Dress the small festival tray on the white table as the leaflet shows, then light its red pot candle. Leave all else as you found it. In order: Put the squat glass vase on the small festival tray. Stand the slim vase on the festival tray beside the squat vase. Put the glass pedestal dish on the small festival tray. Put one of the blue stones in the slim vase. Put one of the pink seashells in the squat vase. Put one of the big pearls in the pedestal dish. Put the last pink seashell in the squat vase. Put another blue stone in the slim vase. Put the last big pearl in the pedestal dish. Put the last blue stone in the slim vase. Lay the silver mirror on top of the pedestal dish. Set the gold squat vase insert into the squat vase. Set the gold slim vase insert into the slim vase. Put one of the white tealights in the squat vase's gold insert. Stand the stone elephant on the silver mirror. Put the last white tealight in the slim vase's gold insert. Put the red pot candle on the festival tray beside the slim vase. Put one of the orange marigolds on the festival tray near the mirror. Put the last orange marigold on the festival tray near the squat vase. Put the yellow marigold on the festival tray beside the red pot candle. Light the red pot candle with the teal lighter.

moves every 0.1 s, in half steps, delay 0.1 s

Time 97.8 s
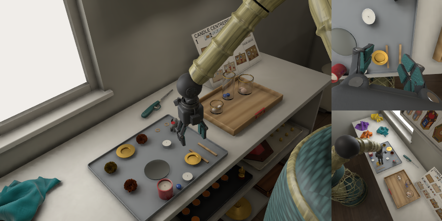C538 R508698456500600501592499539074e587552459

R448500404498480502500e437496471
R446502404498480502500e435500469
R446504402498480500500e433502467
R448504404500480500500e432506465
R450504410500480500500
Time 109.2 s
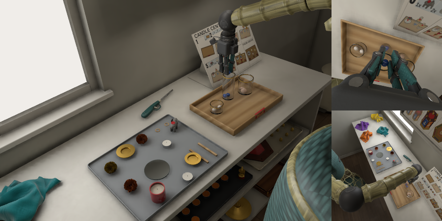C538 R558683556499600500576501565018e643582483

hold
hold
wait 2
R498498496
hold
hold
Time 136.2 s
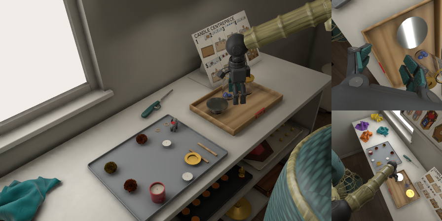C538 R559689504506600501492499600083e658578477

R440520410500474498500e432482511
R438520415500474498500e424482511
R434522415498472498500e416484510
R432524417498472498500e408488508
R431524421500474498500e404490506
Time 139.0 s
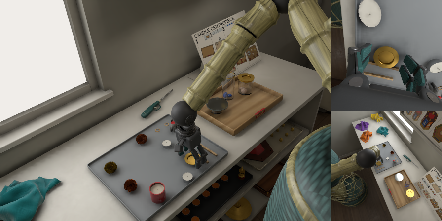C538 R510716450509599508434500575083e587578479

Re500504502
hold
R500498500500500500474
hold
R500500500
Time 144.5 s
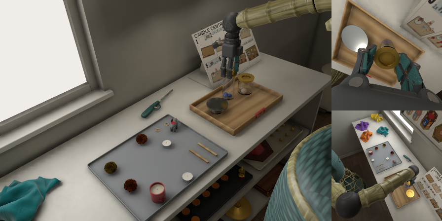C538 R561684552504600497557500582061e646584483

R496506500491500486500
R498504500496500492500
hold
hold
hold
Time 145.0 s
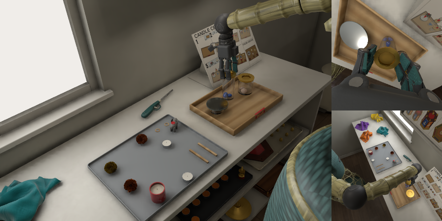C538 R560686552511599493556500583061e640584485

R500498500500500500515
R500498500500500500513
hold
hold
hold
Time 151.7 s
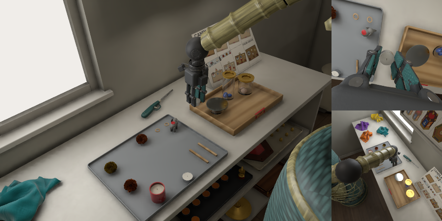C538 R523683507496600505583501556036e622562473

R577472571504516502500e572498495
R579476573504516502500e568500495
R579480573504516500500e564504495
R579484571506516500500e560508493
R579484573506516500500e556510494
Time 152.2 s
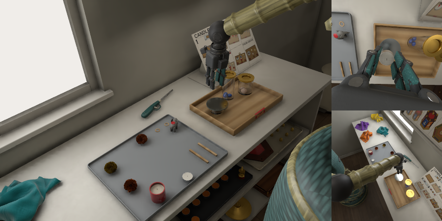C538 R547677529495599510591501542036e642563472

R579488573504516500500e552512496
R579492573504516500500e548514498
R579498573506516500500e544516498
R579504575506516502500e540518500
R579514573506516502500e534522505
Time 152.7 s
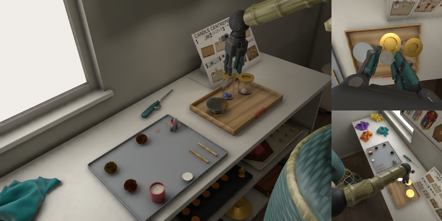C538 R567676547495599513596501529036e656568472

R575524569504516500500e526524507
R565542559504514500500e517530513
R550554546504510500500e509530516
R529550525e501524514
R508534510e494514510
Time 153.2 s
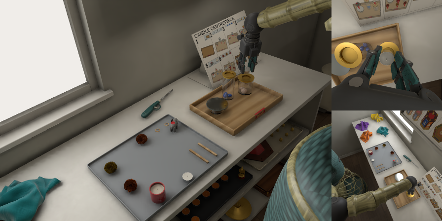C538 R583688561496599516598501518036e660576475

R500516500e494504504
Re498500502
hold
hold
hold
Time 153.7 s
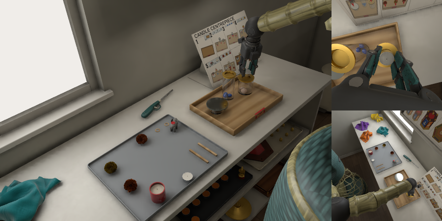C538 R584690562496599517598500519036e660577476

hold
R498498498
R496498496
hold
hold
hold
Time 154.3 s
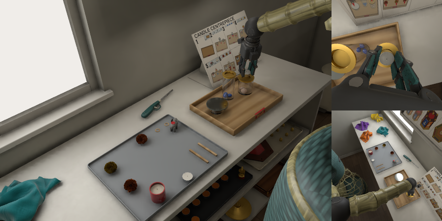C538 R583690561496599517598500519036e659576476

R500510498
R502520498
R502518500
R500508500500502500500
R498504496
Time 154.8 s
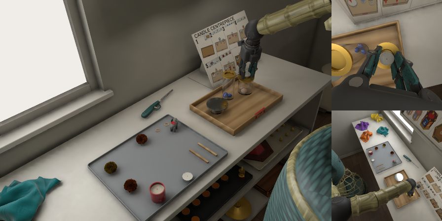C538 R584694561497599516598500518036e659577477

R498502492e504504500
R500504496494500498500
R500504500486500497500
R498506502480500497500
R496504504480500497500
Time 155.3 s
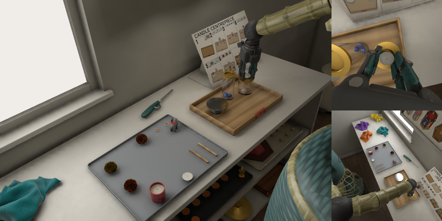C538 R583695561498600507598500518036e657581479

R498504502486500497500
R498504502492500498500
hold
hold
hold
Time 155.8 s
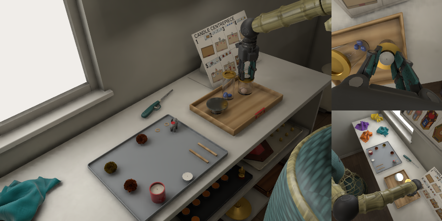C538 R583696562500600500598500518036e654583481

R500500498500500500514
R500500498500500500513
hold
hold
hold
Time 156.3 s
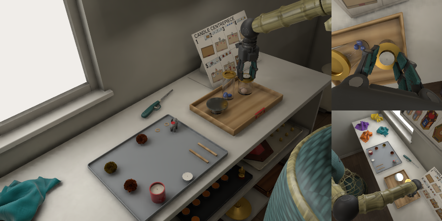C538 R583696562500600500598500518049e654583481

hold
R498482500
R496462496
R481436487500502500500e503472484
R465422473502506500500e497462480
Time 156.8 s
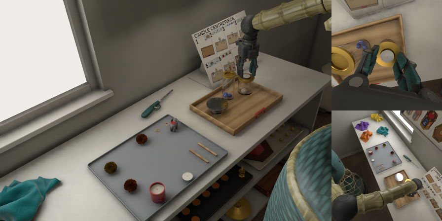C538 R581686560499600500599501516049e655580479

R444430458502512500500e481454479
R426450445502516500500e465452481
R415472442504516500500e451454486
R413488438504516500503e443458488
R413498436502518500500e438464491
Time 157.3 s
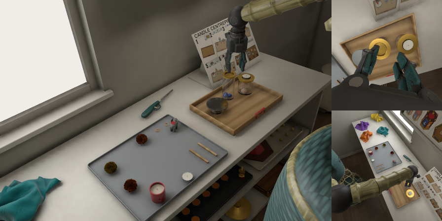C538 R559676545500600504600500502052e644567474

R413504436502518500500e432468491
R411510438504518500500e427472489
R411516438504518500500e423476489
R413520438502516500500
R415522440502516502500
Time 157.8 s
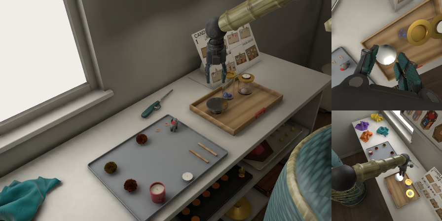C538 R535680528502600507599499485052e623559471

R415526438502516502500e413484486
R417528437502518500500e411488484
R417530439504518500500e407492482
R415532442504516500500e405496480
R417534441502516500500e403502478
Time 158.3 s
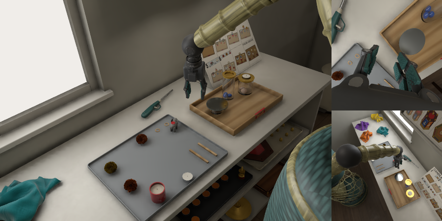C538 R514688513503600509595500470052e597556466

R419538441502516500500e405506476
R426540445504514500500e409510476
R434538453504512500500
R455530468502508500500
R475522481500504500500
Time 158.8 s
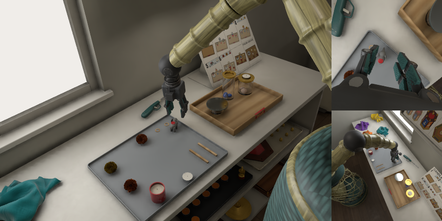C538 R495698500506599511591500458052e573559460

R492512492500502502500
hold
hold
hold
hold
hold
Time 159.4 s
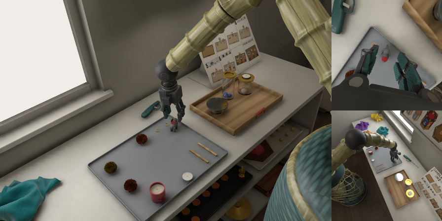C538 R494700499505599511591500458052e571559459

R502500500
R502500502
hold
hold
hold
R496512496500496500500
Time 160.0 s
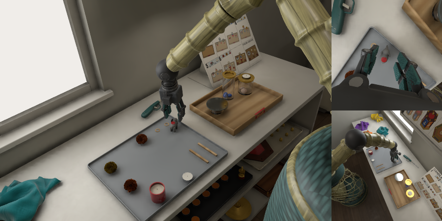C538 R494700500505599511591500458052e572559459

R494528494500494500500
R496550496e481530513
R498562500500498500500
R500548500
R500526498500500500500
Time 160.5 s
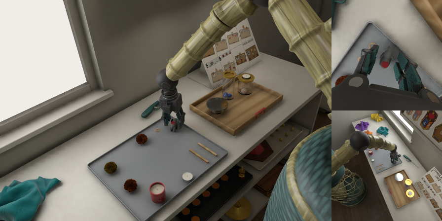C538 R494712499505599511592500461052e567566462

R500508498
hold
hold
R500500500500500500474
hold
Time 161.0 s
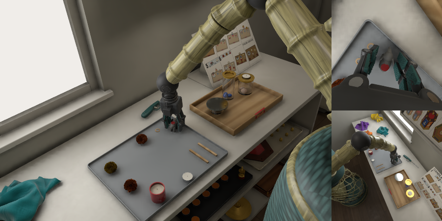C538 R494713499505599511592500461042e566567462

hold
hold
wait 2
R500500498500500500494
hold
hold
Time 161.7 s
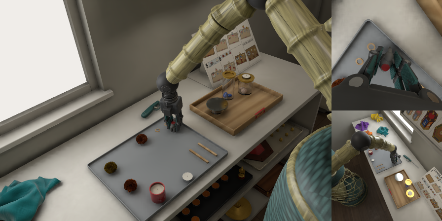C538 R494713499505599511592500461030e566567462

R500500500
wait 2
R500482500
R506464504500502500500
R531444515500508500500e544468498
R555434530500514500500e564460501
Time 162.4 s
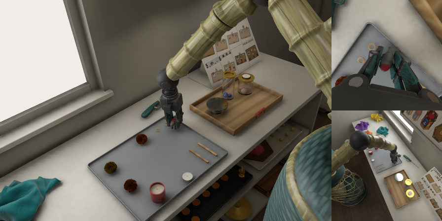C538 R496706500505599511591500458030e571562461

R576444543500520500500e572464505
R588460548500522498500e570472507
R592476550500524498500e564480507
R592482552500526500500e560484507
R594490552500526500500e558490510
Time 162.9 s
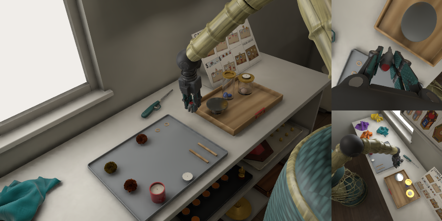C538 R523696515507599509578501438030e590555463

R594496552500524498500e554494510
R590502548500522498500e549500512
R580504545500522500500e542500510
R557508532502516500500e526504509
R533510517502508498500
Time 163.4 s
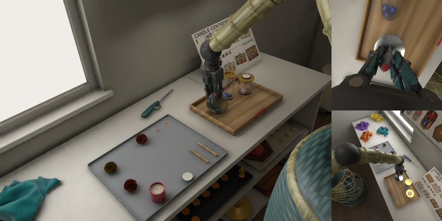C538 R543697526508599508566500425030e603555466

R514506505
hold
R500498498500500500500
hold
R498500500
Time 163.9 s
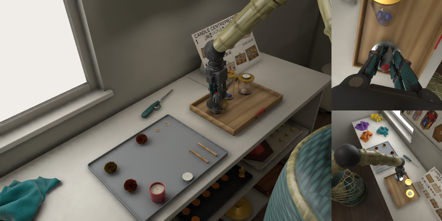C538 R545698527509599508565500424030e604555467

R498510496
R500518492
R502518494
R500512498500500500515
R500506500500500500513
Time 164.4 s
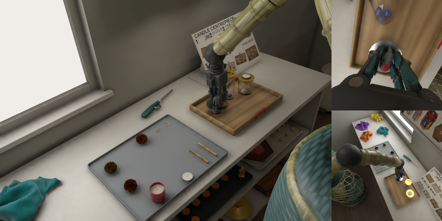C538 R545702526509599508565500424035e602556467

hold
hold
hold
hold
R500482500
R498462498
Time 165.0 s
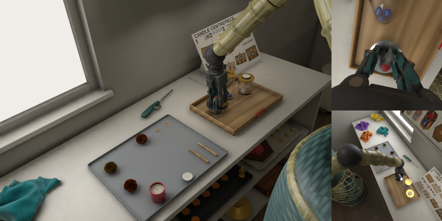C538 R545700526509599508565500424043e602556467

R496432490500498500500e529468477
R491414478500492500500e541460468
R482414461500480502500
R473430441498472502500
R467454427496466500500e521470473
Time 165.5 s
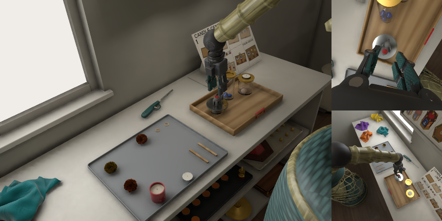C538 R540679516506599509577501436043e611545458

R465474423496464500500e515480481
R465492423496464500500e507488488
R465502423496464500514e502494492
R465508423498462502500e498496496
R465512421496462502500e494498500
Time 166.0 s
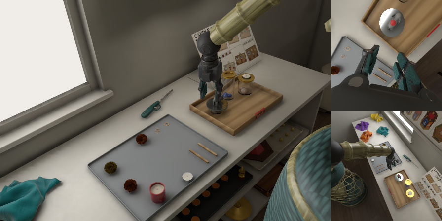C538 R531678497503600509593500463057e612542454

R467518421496464500500e488504503
R467522423496464500500e482508505
R465526423496464500500e478508507
R465526423496464502500
R467530423496464502500
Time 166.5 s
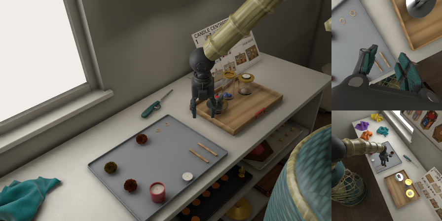C538 R521685475500600506600500498057e605543455

R467532423496464500500
R465534423496464500500e458518510
R465536421496464500500e456522512
R467538423496462500500
R467538423496462500500
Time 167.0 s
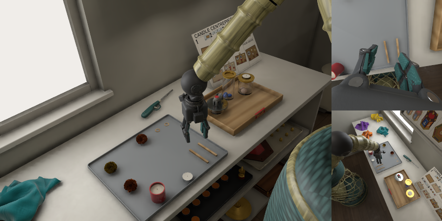C538 R511695452499600503593500536057e592547455

R467540421496464498500e438524503
R467544423496464498500e436528503
R467544429496466500500e436528501
R471540437496470500500e440526497
R480532453498478500500e454522496
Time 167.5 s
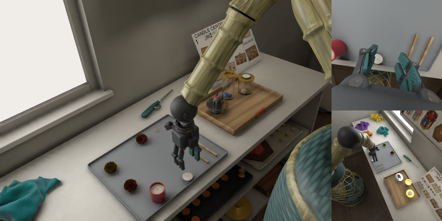C538 R503706434500600500579500561057e574553455

R489522470498488500500
R495510488498494500500
hold
R500500500
hold
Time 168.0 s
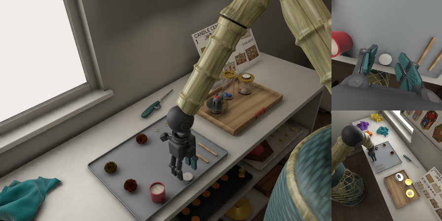C538 R501709430500600500575500566057e570556455

R500502500
R500514502
R500526502
R500526500
R500518500
R500508500
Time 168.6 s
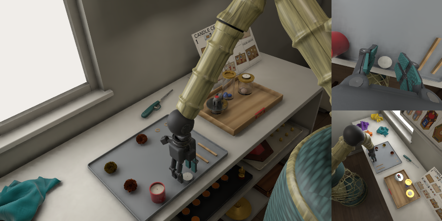C538 R501714431500600500575500566057e566558454

hold
hold
R500500498502500500475
hold
hold
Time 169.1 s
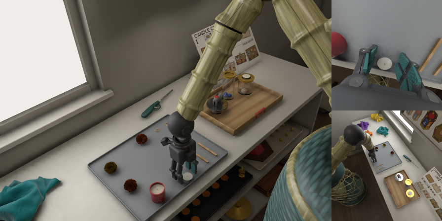C538 R501715431500600500575500566049e565557453

hold
hold
R500498500
R500498500500500500493
R500500500500500500504
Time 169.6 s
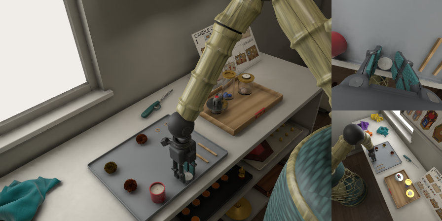C538 R501714431500600500575500566037e565557453

hold
hold
hold
R500484502e518496509
R504466510
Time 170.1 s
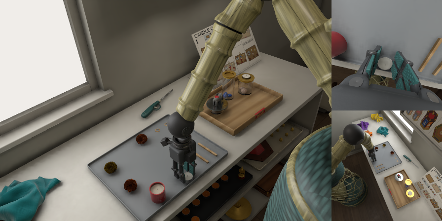C538 R501713431500600501575499566037e566557454

R515450533500500502500
R526444557
R535448575502500502500e597486532
R540456584e597492532
R540462588504502502500e593496528
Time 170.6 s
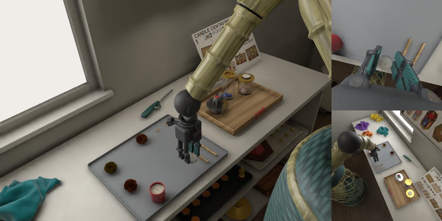C538 R509700447498600501575501566037e589553461

R542466590504502502500
R542468590504500502500
R542470592504500502500e583506518
R542472592504500502500e581512519
R540474594504500502500e577514517
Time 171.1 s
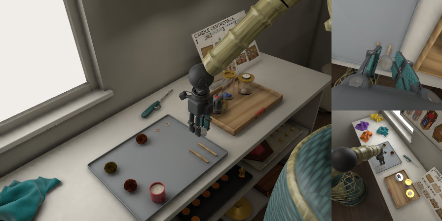C538 R521691472495600504575501566037e614555467

R542476592504502502500e571514513
R542476592504502502500e567516511
R542478594504500502500e562518509
R540478594504500502500e558520510
R542480594506500502500e554522510
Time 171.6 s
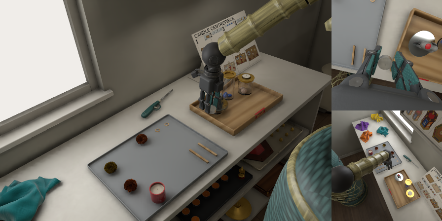C538 R533685498493600506576501566037e634560471

R542480594e552522508
R542480592504502502500e546524508
R542482594504502502500e542524508
R542484594504500502500e538524508
R542484594504500502500e534526509
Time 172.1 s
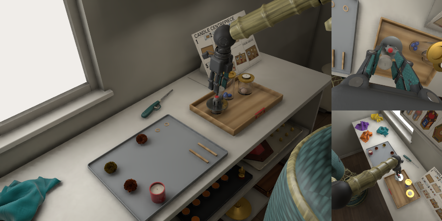C538 R545680525491599509576501565037e647568474

R542484594506500502500e530526509
R540484592e524526509
R538486586504502502500e518524509
R533490577504502502500e514522509
R524496555504500502500
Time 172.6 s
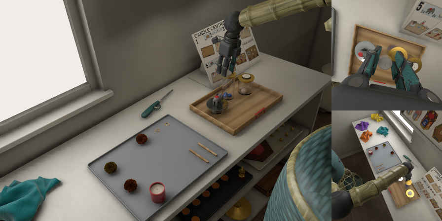C538 R557677549489599512576501565037e654575477

R515500533
R507500514
R500498502
R498498498
hold
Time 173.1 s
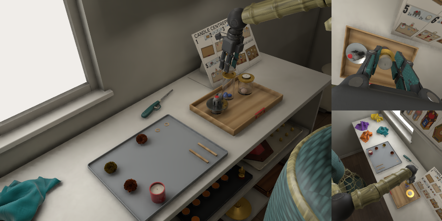C538 R559677554489598513576500565037e654577477

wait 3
R498498496
hold
R498498498
hold
hold
R498510500
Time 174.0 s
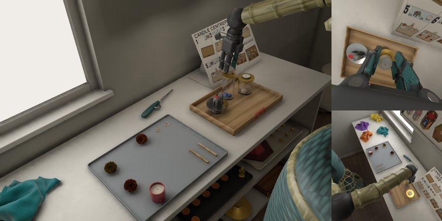C538 R559677554489598513576500565037e654576477

R498518500
R498516500
R498510500
R502506496
R504504494
